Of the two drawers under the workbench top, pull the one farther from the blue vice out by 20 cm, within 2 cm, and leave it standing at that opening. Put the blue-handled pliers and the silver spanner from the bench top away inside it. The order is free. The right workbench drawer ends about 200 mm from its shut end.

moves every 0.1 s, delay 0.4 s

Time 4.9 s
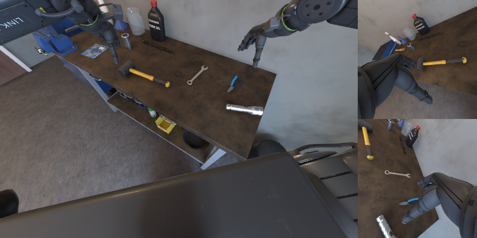C560 R561562349500600500479500598081t513490603i518589604m503590605r489590602l476588586e617517271 L447560350500600500521500402081t513510603i518411604m503410605r489410602l476412586e396527276

R500499498 L499499499
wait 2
R499499499
L500500498
hold
Lt500499500i500501500m500501500r500501500l500501500
L501507496499497498500t500494501i500506501m500507500r500507500l500505503e499500499
L502517493498494495500t500488501i500511501m500512500r500512500l500508504e498500498
L505531488497490490500t500485501i500514501m500512500r500512500e497496495
L507543485496486487500t500488500i500512500m500512500r500512500l501507503e497494494
L508550482495483485500t500489500i500511500m500512500r500512500l501508502e498492494
L508554480494482484500t500488500i500511500m500512500r500512500l500513502e498499497
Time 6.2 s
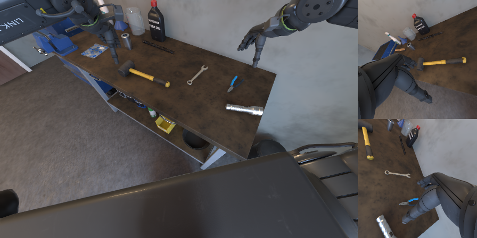C560 R560562349500600500479500598081t513490603i518589604m503590605r489590602l476588586e617517271 L448561350501600499523499403078t513506604i518416605m503415605r490415602l476415587e396527276

L508554480494482483500t500498500i500501500m500502500r500506500l500509500e495509499
L508554480494482483500t501486498i500506499m500503499r500505500l500507500
L508554480494481483500t500499500i500504500m500504500l500501500
L508553480494481484500t500497500i500505500r500503500l500503500
L509552481494482484500t500498500i500502500m500501500
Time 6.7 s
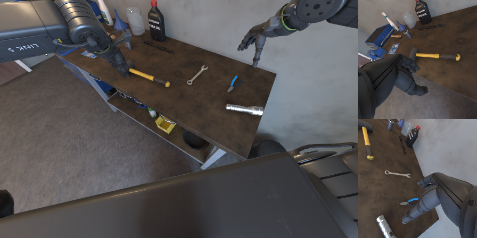C560 R560562349500600500479500598081t513490603i518589604m503590605r489590602l476588586e617517271 L451579344520598496541488410039t513487605i518435606m503434605r490434602l477431592e395526274

L510550482494482484500t501481495i500510498m500504499
L510549482494482483500t500501500i500499500m500501500
L510547483494481484500t499506501i500498500m500501500
L510545484494481484500
L510543485494481484500
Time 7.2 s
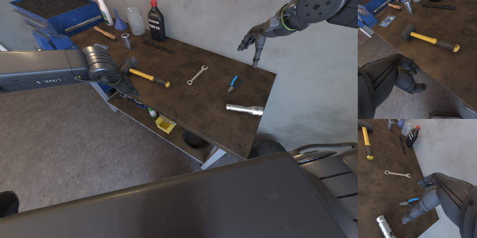C560 R560562349500600500479500598081t513490603i518589604m503590605r489590602l476588586e617517271 L456601337543590496558469424029t513480604i518440605m503438605r490438602l477437592e392537275

L510542486495482484500t500501500
L510540486495482483500
L511538487494482483500
L511535488494481483500
L511533490494481484500
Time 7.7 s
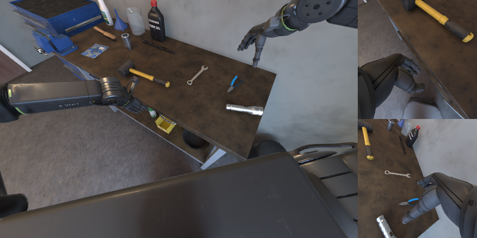C560 R560562349500600500479500598081t513490603i518589604m503590605r489590602l476588586e617517271 L461619331563578503566449444030t512482604i518440605m503439605r490439602l477437592e390551275

L511531491494481484500
L511529492494482484500
L511527493494482484500
L511524494495481484500
L510521495494481484500
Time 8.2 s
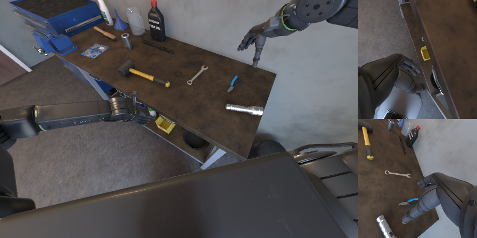C560 R560562349500600500479500598081t513490603i518589604m503590605r489590602l476588586e617517271 L466634327577562516563430466030t512482604i518440605m503439605r490439602l477437592e390564272

L510518496494481484500
L509517497494482484500
L509514497495482484500
L508512498495481484500
L508509499494481484500
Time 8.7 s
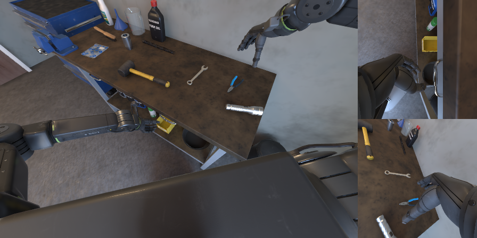C560 R560562349500600500479500598081t513490603i518589604m503590605r489590602l476588586e617517271 L471644326583546532552415488030t512482604i518440605m503439605r490439602l477437592e391575269

L507507500494481484500
L507505502494482484500e505517491
L508504505495483484500
L512502510496486488500
L516502516497491492500
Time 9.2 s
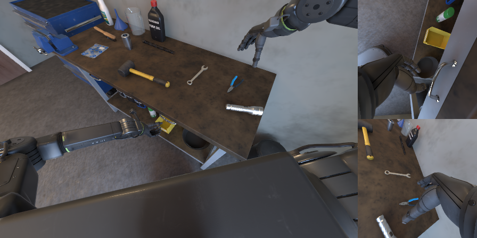C560 R560562349500600500479500598081t513490603i518589604m503590605r489590602l476588586e617517271 L475649326581531551532405506030t512482604i518440605m503439605r490439602l477437592e393585264

L519501520499495496500
L519501521
L514500516500499499500
hold
hold
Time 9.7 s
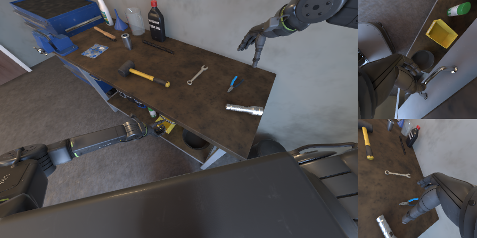C560 R560562349500600500479500598081t513490603i518589604m503590605r489590602l476588586e617517271 L480650332573521565512402517030t512482604i518440605m503439605r490439602l477437592e397591264

hold
hold
L500500499
hold
Lt500497500i500503500m500503500r500504500l500504500
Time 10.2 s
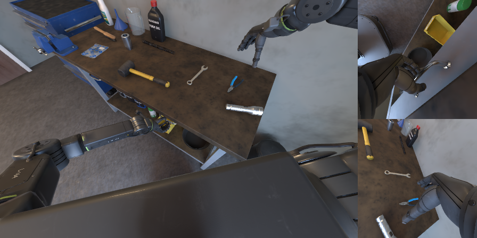C560 R560562349500600500479500598081t513490603i518589604m503590605r489590602l476588586e617517271 L483650336573520565511402517030t512482604i518440605m503439605r490439602l477437592e401592267

L500499499t500495500i500504500m500504500r500505500l500505500
Lm500504500r500505500l500505500
Lt500496500i500504500m500504500r500505500l500505500
Lt500496500i500504500m500504500r500505500l500505500
Li500504500m500504500r500505500l500505500
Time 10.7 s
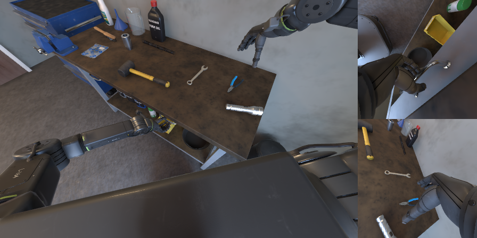C560 R560562349500600500479500598081t513490603i518589604m503590605r489590602l476588586e617517271 L483651336573520565511402517027t512480604i518441605m503441605r490441602l477439592e401592268

Lt500496500i500504500m500504500r500505500l500505500
Lt500496500i500504500m500504500r500505500l500505500
Lt500496500i500504500m500504500r500506500l500505500
Lt500496500i500504500m500504500r500500499l500505500
Lt500496500i500504500m500504500l500505500
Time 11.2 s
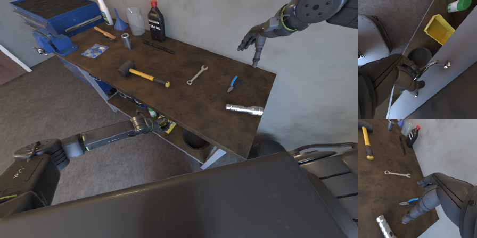C560 R560562349500600500479500598081t513490603i518589604m503590605r489590602l476588586e617517271 L483650336573520565511402517014t513474604i518448605m503447605r490449602l477447592e401592268

Lt500496500i500504500m500505500
Lt500496500i500505500m500505500
Lm500499500
Lt500494498i500503499m500501499l500502500
Lt502485494i499508496m500504498r500501500
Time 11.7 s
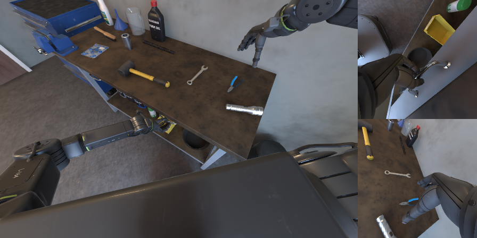C560 R560562349500600500479500598081t513490603i518589604m503590605r489590602l476588586e617517271 L483650336573520565511402517002t513468605i518454605m503453606r489450602l476455592e401592268

Lt503479490i499511494m500507497r500502499
Lr501503499
Lt502481491i499511495m501506497r501504499l501502500
R499499498
hold
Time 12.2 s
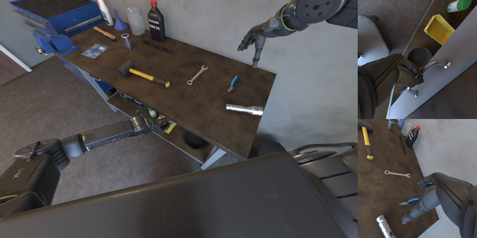C560 R560562349500600500479500598081t513490603i518589604m503590605r489590602l476588586e617517271 L484650336573520565511402517000t513465604i518456605m503455605r489450602l476457592e401592268

hold
hold
hold
L496500495
L492500488498500501500r500504498
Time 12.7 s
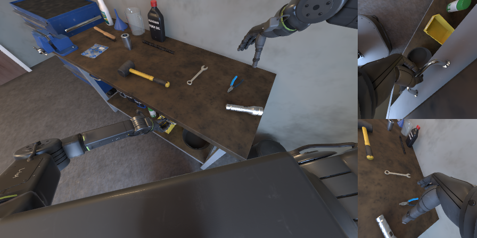C560 R560562349500600500479500598081t513490603i518589604m503590605r489590602l476588586e617517271 L484650336573520565511402517000t513464603i518457604m504456605r490450602l477460592e401592268

L485500478496500502500
L478500467494500504500
L471500456493500505500e473487478
L467499450493500505500i498510496r500503499e471485475
L467499450492500505500
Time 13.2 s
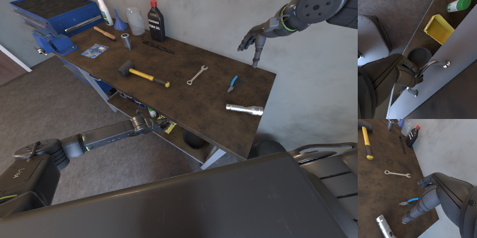C560 R560562349500600500479500598081t513490603i518589604m503590605r489590602l476588586e617517270 L483650335573521565512402518000t513464604i518456605m504456605r490450602l477460592e400592266

L468500453492500505500
L469500454491500505500t503482492i500512495r501504499
R500500499 L469500453491500505500
L469500453492500505500i500511495
L470499454492500504500r500504498
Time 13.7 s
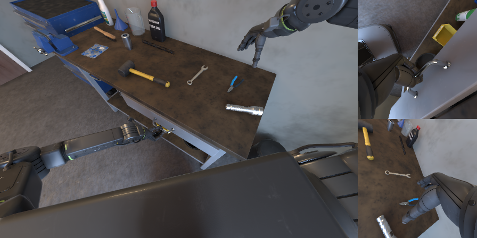C560 R560562349500600500479500598081t513490603i518589604m503590605r489590602l476588586e617517271 L473650319571532563518405527000t512464603i516456605m504457605r489450602l477460592e390586257

L472499458493500504500
L477499465494500503500t504482492
R500499499 L483499474495500503500
L490499484
hold
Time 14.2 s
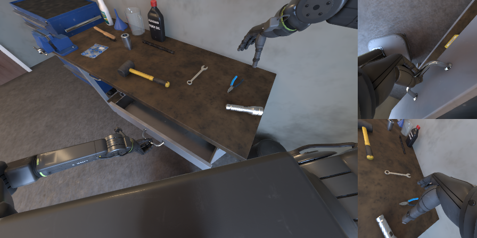C560 R560562349500600500479500598081t513490603i518589604m503590605r489590602l476588586e617517271 L461651301568543559524411538000t512464603i516457605m504457605r490451602l477460592e381580245

hold
Lm500503498
hold
hold
Rm500498500
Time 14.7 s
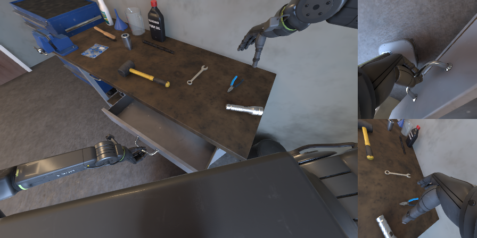C560 R560562349500600500479500598081t513490603i518589604m503590605r489590602l476588586e617517271 L456651293567549556527414542000t512464603i516457605m504457605r489450602l477460592e379577240

Ri498500500m500483498r500489501l500497502
Ri496500500m500460486r500467495l501480506
Ri496500500m501453466r501449473l505453495
Rm502468462r502458459l506450470
Rm501488473r502481461l504470461
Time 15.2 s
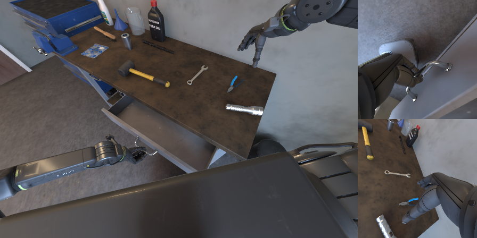C560 R560562349500600500479500598081t513490603i517589604m503584605r489587603l476587586e617517271 L456651293567549556527414542000t512464603i516457605m504457604r489450602l477460592e379577240

Rr501496482l500494473
Rl500501489 Lt504483492
Rr500500497l501500496 L500500499
Rl501500498 Lt504484492i501510496m500503499l499500500
Rr500500498
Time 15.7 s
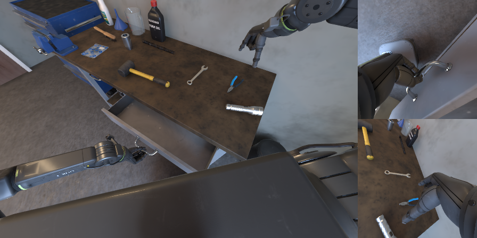C560 R560562349500600500479500598060t513489603i513588604m505537563r492534558l482532554e617517271 L456651293567549556527414542000t512464603i516457605m504457604r489450602l477460592e379577240

Li500509496
L499499499i498508496l501500500
L500500499t503485493
Li498507497
hold
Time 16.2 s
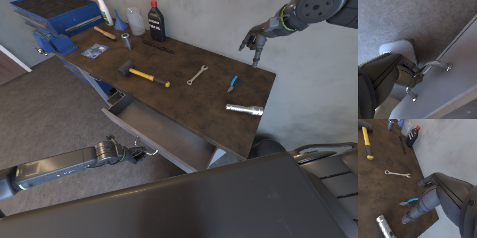C560 R560562349500600500479500598060t513489603i513588604m505536563r492533556l482533550e617517271 L456651293567549556527414542000t513464603i520457605m504458605r489451601l476460592e379578241

hold
R500506498504499501500t500501500i499499500 Lt503487494i499507497
R501513498509498501500t500506501i499493500 Lt501496497i500502499m500501499r500501500
R503522498515496502500t500509499i500488493 Lt499503499i501497500m500499500r500499500
R503528498519495503500t500512495i500488490e523565490 Lt499503499i501496500l500499500
R500532500520494503500t500513488i500490487e519556488 Lt499503500i501496501m500498500r500498500l500498500
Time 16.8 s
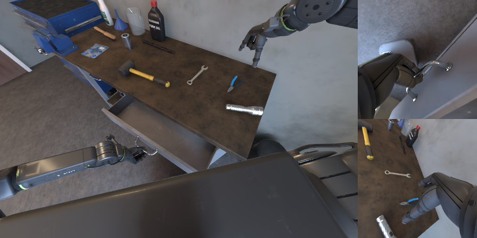C560 R560562349500600500479500598060t513489603i513588604m505536563r492533556l482533550e618517271 L456651293567549556527414542000t513464603i518457605m504458605r489451601l477459592e379578241

R497533501521493503500t500511488i501490492e511529485 L499499499i500497501m500497500r500497500l500497500
R495536504521492502500t500511492i501490497 L493496494t500503500i500496500m500496500r500496500l500496500
R495541507520490502500t500510497i500497500 L485493487t500510501i499491500m500488500r500490500l500487500
R491546515517488501500t500505499i500497500 L473491485t500516502i499486500m500487500r500489501l500481500
R486549524514485498500t500506499i501490497m500500499r500501498l500500499 L462492488t501516502m500485500r500490501l500484500
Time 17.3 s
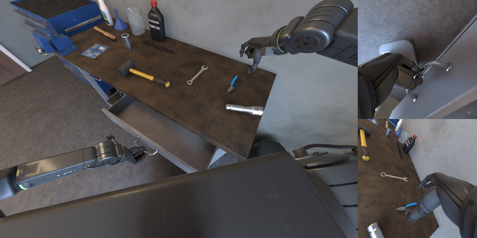C560 R561572351496598522474478594034t513507596i513569593m505536562r492533556l482533550e625536267 L456651293567549556527414542001t512468602i520453605m504456605r489449601l477458592e379578241

R481546535507485495500t501500500i500498500m501500500r500501500 L450495496t501508501m500492500r500495500l500490500
R477542544501485492500t501500500 L441497502t500502500i499498500m500496500r500499500l500495500
R473535550494486491500r500500501 L436499506t500499500r500502500
R470529552489486489500i500501500e459560557 L435499506
R467524552486486488500t500501500 L443499506501500500500r500501500
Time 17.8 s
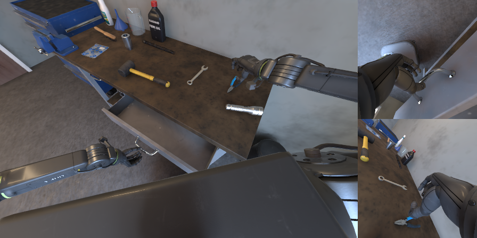C560 R558589358489589544460456580016t513518590i514557591m505536562r492534555l482533550e625550270 L447649289567549556527414542033t512484604i518439605m504439605r489436602l477439592e375570232

R467521551485486487500 L454499504
R467522551484486487500 L471499503
R468523552485486488500 L485499501
R469527551487486489500
R471530549490487490500
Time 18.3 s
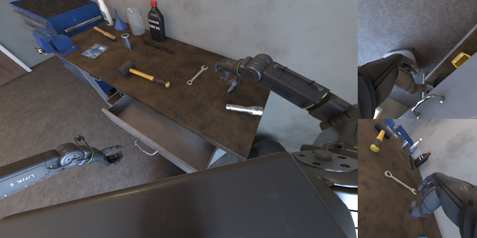C560 R548603378494595532441471575018t514518591i514561592m506536562r492534556l482533550e610574292 L423648291567549556527414542035t513484604i517438605m504437605r489437602l477435592e373561223

R476529540493488492500
R481525530496491494500
R489516517498494497500
R495509508
L501499499
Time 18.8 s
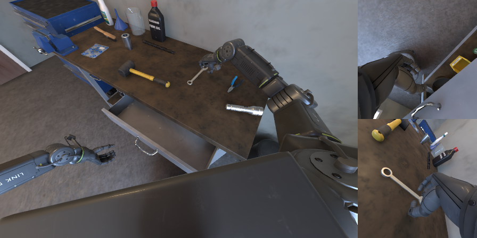C560 R536614398505599514424495565018t514518591i514560592m506536562r492534556l482533550e581576313 L418648291567548556527413542034t513484604i517438605m504437605r489437602l477435592e373560221

hold
hold
hold
hold
hold
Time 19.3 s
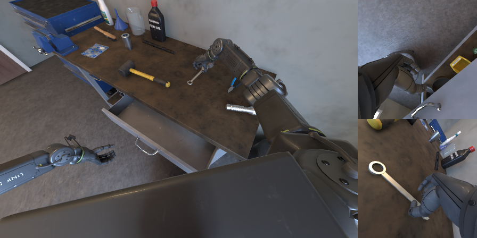C560 R532620405508599511420500560018t514518591i514560592m506536562r492534556l482533550e571575317 L418648291567548556527413542034t513484604i517438605m504437605r489437602l477435592e373560221

R501499497 L501499499
hold
hold
R501499498
hold
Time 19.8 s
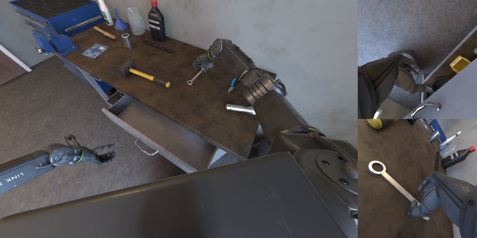C560 R532620405508599511420500560018t514518591i514560592m506536562r492534556l482533550e572575317 L418648291567548556527413542034t513484604i517438605m504437605r489437602l477435592e373560221

hold
Rt500501500i500499500
R501500498t500502499i500497499r500500499
R502502498t500501500i500499500
R502504498l500500501
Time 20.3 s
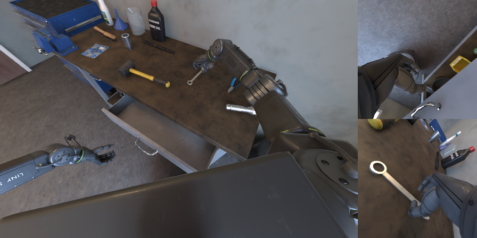C560 R532620404508599511420500560018t514518591i514560592m506536562r492534556l482533550e572575317 L418648291567548556527413542034t513484604i517438605m504437605r489437602l477435592e373560221

R502505498
R502506497
R502506498500501500500
R502506498r500500501
R501506499
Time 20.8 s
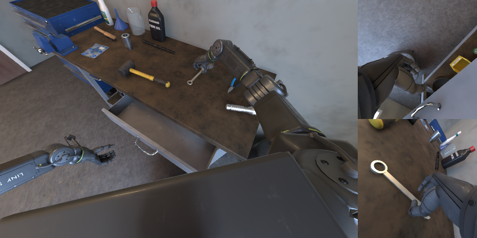C560 R533621404508599511420500560016t514520591i514559592m506536562r492534555l482533550e572576317 L418648291567548556527413542034t513484604i517438605m504437605r489437602l477435592e373560221

R501506498
R500506499
R500506499
R500506499
R501506498
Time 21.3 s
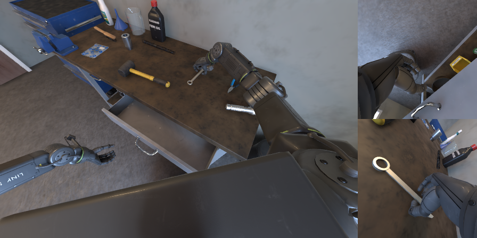C560 R533624404508599511421500561016t514520591i514559592m506536562r492534556l482533551e572577316 L418648291567548556527413542034t513484604i517438605m504437605r489437602l477435592e373560221

R501499499
hold
R501499499
hold
hold
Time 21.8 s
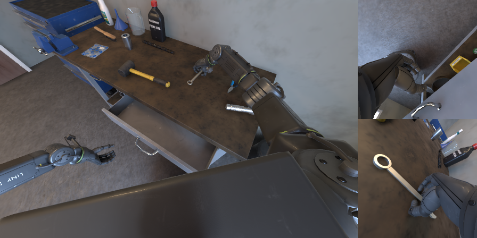C560 R533625404508599511421500561016t514520590i514559591m506536562r492534556l482533551e572578316 L418648291567548556527413542034t513484604i517438605m504437605r489437602l477435592e373560222

Ri500501501
Rt500501500i500500501
Rt501505500i501495500
hold
Ri500495500
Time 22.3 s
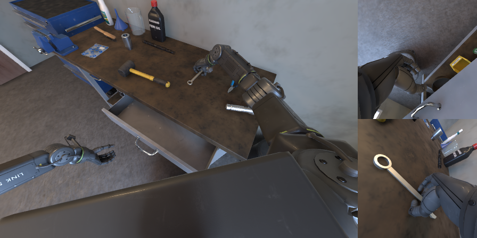C560 R533625404508599511421500561016t514520591i514559591m506536562r492534556l482533551e572577316 L418648291567548556527413542034t513484604i517438605m504437605r489437602l477435592e373560222

Rt500502500i500495500
hold
Rt500502500i500501500
Rt500502500i500502500
Rt500503500
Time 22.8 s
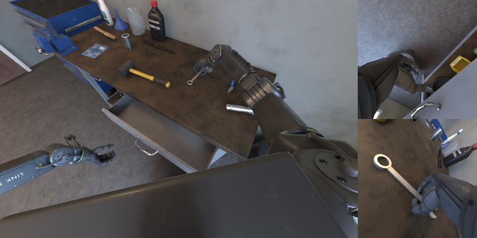C560 R533625404508599511421500561008t515525591i515553591m506536562r492534556l482533551e572577316 L418648291567548556527413542034t513484604i517438605m504437605r489437602l477435592e373560221

Rt500503500
Rt500503500
Rt500503500
R500500499t500499499i500499500
Rt500501498i500497499m499500499r500500498l500500499
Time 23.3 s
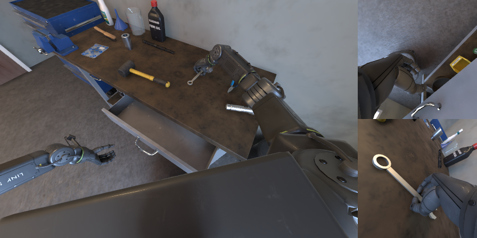C560 R533625404508599511421500561004t515528591i515553591m506536562r492534556l482533551e572577316 L418648291567548556527413542034t513484604i517438605m504437605r489437602l477435592e373560221

Rt501504497i501494498m500500497l500500498
R501500498r500500497l501500498
R501500498t501505498i501495498m500500497l501500498
Rm500500497r500500498l501500498
Rr500500498l500500498
Ri501494498m500500497r500500498l500500498
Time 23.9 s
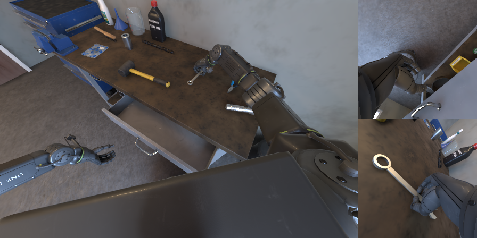C560 R533625404508599511421500561002t515529589i515552591m505536560r492534554l482533549e572577316 L418648291567548556527413542034t513484604i517438605m504437605r489437602l477435592e373560221

Rr500500498l500500498
hold
Rm500500498r500500498l500501498
hold
R501501499
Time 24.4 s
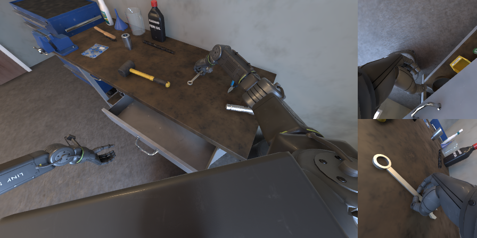C560 R533625404508599511421500561002t515530590i515552591m506537556r492534551l482533546e572578316 L418648291567548556527413542034t513484604i517438605m504437605r489437602l477435592e373560221

Rm500501499r500501499l500501499
hold
R501501498499500500500
R499500497496500503500r499501499
R498500495493499505500
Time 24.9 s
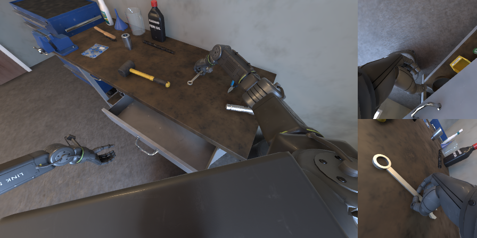C560 R533625404508599511421500561002t515529590i515551591m506537554r492534549l482534544e572578316 L418648291567548556527413542034t513484604i517438605m504437605r489437602l477435592e373560222

R497500495491499507500
R497500495492500506500
R498500496495500504500
R499500497497500502500
hold
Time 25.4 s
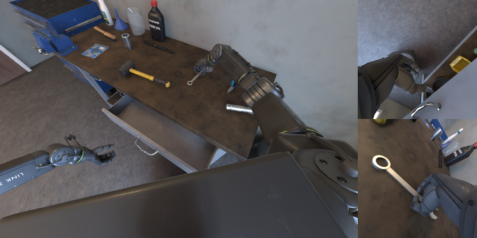C560 R532625403505600506420500560003t515529590i515551591m506537553r491535547l482535543e569577317 L418648291567548556527413542034t513484604i517438605m504437605r489437602l477435592e373560222

hold
hold
hold
Rt501507497i501494497r500501500
Rt501512495i502489495
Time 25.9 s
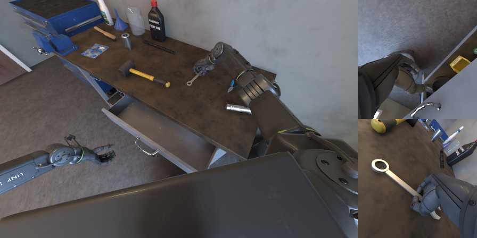C560 R531625402500600500420500560003t515529590i515551591m506537553r491535547l482535543e567576318 L418648291567548556527413542034t513484604i517438605m504437605r489437602l477435592e373560221

Rt502516492i503486492
Ri503485491
Rt502516491
hold
hold
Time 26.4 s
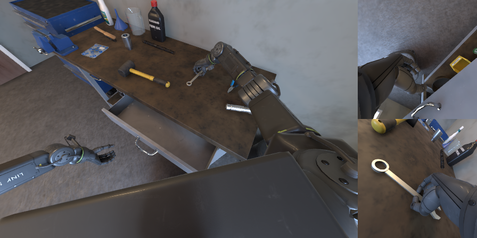C560 R531625402500600500420500560002t515530590i515551591m506537553r491536547l482535543e567576318 L418648291567548556527413542034t513484604i517438605m504437605r489437602l477435592e373560222

hold
hold
R501499499 L501498499
R501494499e499494500 L501493499e500494501
R501487499e499486500 L501486500e500487501
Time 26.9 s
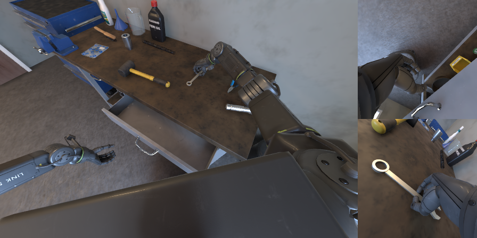C560 R531625402500600500420500560002t514530590i515551591m506537553r491536547l482535543e567576318 L418648291567548556527413542034t513484604i517438605m504437605r489437602l477435592e373560222

R501477499e499479500 L501477500e500479500
R501468498e501474500 L501469499e500474499
R501468498e500473500 L501470498e500474499
R501470498e499473501 L500472499e500475500
R501473499e498474501 L500474499e500476501
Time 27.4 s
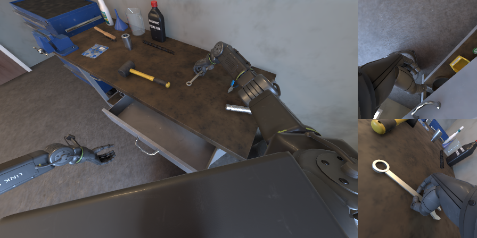C560 R531625402501600500420501560002t515530590i515551592m506537553r491536547l482535543e568575318 L418648291567548556527413542034t513484604i517438605m504437605r489437602l477435592e373560221

R501476499e497476501 L500476500e500477502
R500476499e498476500 L501476499e500477501
R500476498e498477500 L501477499e500478501
R500475498e498476500 L501476499e500478501
R501476498e497476500 L500477499e500478502
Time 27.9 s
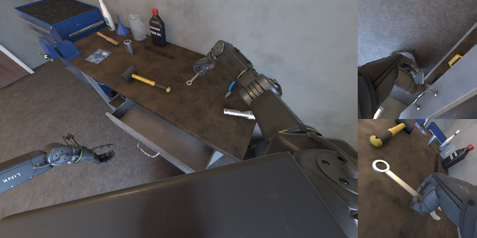C560 R531624402500600500420500560002t515530590i515551592m506537553r491536547l482535543e568574318 L418646291567548556527413542034t513484604i517438605m504437605r489437602l477435592e373558221

R501475498e497475500 L501476499e500477502
R501474498e497474500 L501475499e500475502
R501476498e496473501 L501477499e500476503
R501482499e495477501 L501483499e500481504
Re494486501
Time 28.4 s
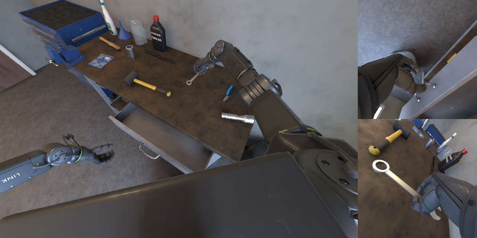C560 R531624402500600500420500560002t515530590i515551592m506537553r491536547l482535543e568574318 L418646291567548556527413542034t513484604i517438605m504437605r489437602l477435592e373558220

R500496499
hold
L500499499
hold
hold
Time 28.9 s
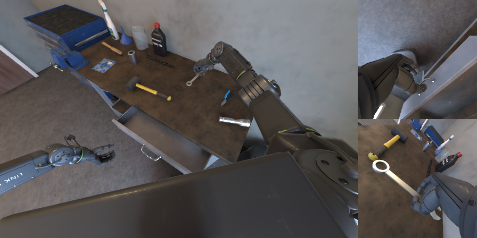C560 R531626402500600500420500560002t515530590i515551592m506537553r491536547l482535543e567576318 L418648291567548556527413542034t513484604i517438605m504437605r489437602l477435592e373560222

hold
R501498498
hold
hold
R499502485503503503500
